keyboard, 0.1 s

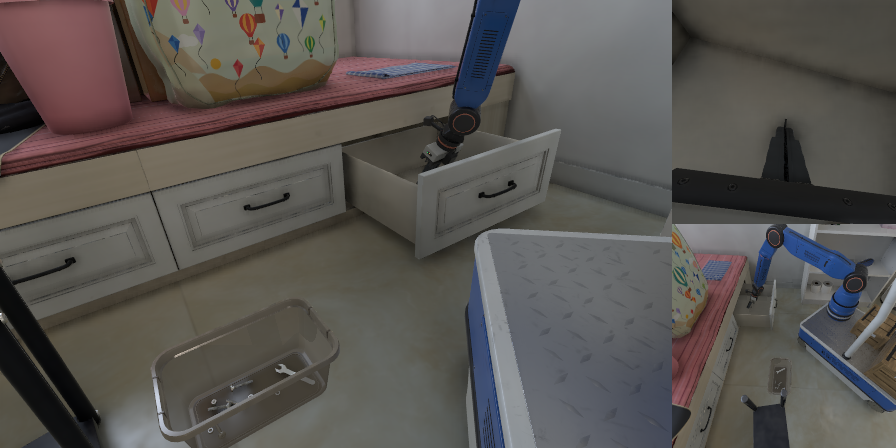R 250 483 1103, -31 87 38, 78 0 63, 2. Camera 557, -4 49 87, 100 8 0

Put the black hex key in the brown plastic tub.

> d3 r13 s4 x2
